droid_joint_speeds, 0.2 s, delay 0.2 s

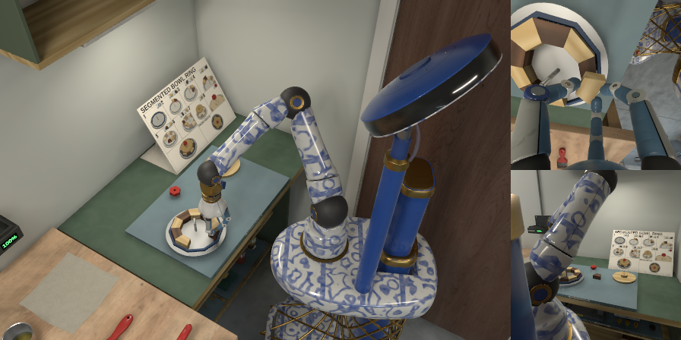R joints 63 39 80 123 -46 58 -97, 423 1 97, 0 1 -100, -76 65 0, 27, tips 0 -34 146, 13 8 146, -13 9 145. Torso joints 536. Base. Camera 161 1000 1380, 9 -70 -70, -99 -12 -1

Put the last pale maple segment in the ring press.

[-0.07, 0.00, -0.05, -0.02, -0.02, -0.01, 0.07, 0.92, 0.000, 0.000, 0.000, 0.000, 0.000, 0.000, 0.000, 0.000, 0.000, 0.000, 0.000, 0.000, 0.00]
